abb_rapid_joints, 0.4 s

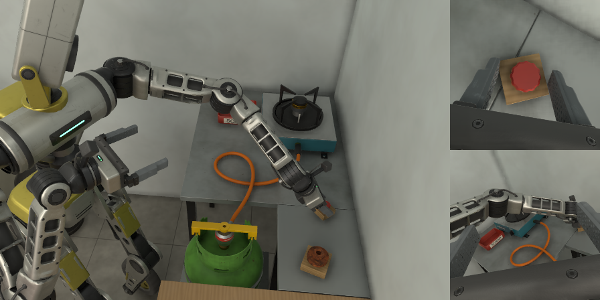R joints 39 15 -21 141 -114 70 12, 327 30 430, 27 96 -7, 96 -28 -10, 110. L joints 78 37 -113 51 -123 47 85, 635 440 37, 44 43 -79, 70 -72 1, 56. Torso joints 426. Base. Camera 819 -405 1017, -41 61 -68, 83 56 1
T_ROB_R: MoveAbsJ [38.8,15.4,-21.2,141.5,-113.8,69.5,11.9], vmax, fine, tool0;
T_ROB_R: g_MoveTo 110.0;
T_ROB_L: MoveAbsJ [77.9,37.2,-112.9,51.1,-122.6,46.9,84.6], vmax, fine, tool0;
T_ROB_L: g_MoveTo 55.8;
Set_torso [425.6];
Set_base [0.0,0.0,0.0];

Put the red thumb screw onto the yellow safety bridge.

T_ROB_L: MoveAbsJ [77.9,37.1,-112.8,51.0,-122.6,46.9,84.6], vmax, fine, tool0;
T_ROB_L: g_MoveTo 26.8;
Set_base [0.0,0.1,0.0];
